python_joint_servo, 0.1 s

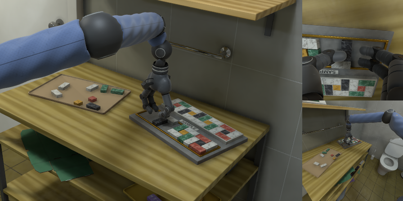R joints 112 36 -125 71 -76 24 41, 929 -420 53, -1 1 -100, 16 99 1, 26, tips 0 -25 159, 15 24 161, -15 23 160. Torso joints 540. Base. Camera -149 -1284 793, 69 57 -44, 66 -75 5
arm.servo_j([1.963, 0.630, -2.173, 1.232, -1.330, 0.420, 0.721])
arm.gripper.move(0.026)
arm.move_thumb(0.000, -0.025, 0.159)
arm.move_index(0.015, 0.024, 0.161)
arm.move_middle(-0.015, 0.023, 0.160)
torso.move(0.540)
base.move(0.000, 0.000, 0.000)

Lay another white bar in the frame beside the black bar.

arm.servo_j([1.981, 0.599, -2.170, 1.273, -1.325, 0.431, 0.748])
arm.move_thumb(0.000, -0.026, 0.159)
arm.move_index(0.015, 0.023, 0.161)
